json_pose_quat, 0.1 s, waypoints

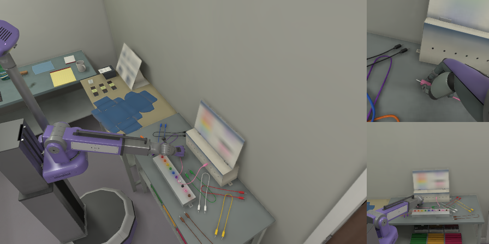R 718 -45 15, -4 41 -91, 100 -2 -6, 0, tips 16 43 121, 16 64 122, 6 37 86, -9 31 75, -17 31 66. Base. Camera 440 -1114 1392, 21 68 -70, 95 -32 -3
{"arm": {"position": [0.718, -0.045, 0.015], "rotation": [0.167, -0.701, -0.680, -0.131], "gripper": 0.000, "thumb": [0.016, 0.043, 0.121], "index": [0.016, 0.064, 0.122], "middle": [0.006, 0.037, 0.086], "ring": [-0.009, 0.031, 0.075], "little": [-0.017, 0.031, 0.066]}, "base": [0.000, 0.000, 0.000]}

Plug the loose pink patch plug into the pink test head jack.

{"arm": {"position": [0.718, -0.045, 0.014], "rotation": [0.163, -0.705, -0.678, -0.131], "thumb": [0.019, 0.070, 0.107], "index": [0.020, 0.039, 0.115], "middle": [0.007, 0.034, 0.081], "ring": [-0.008, 0.029, 0.069], "little": [-0.016, 0.030, 0.059]}}
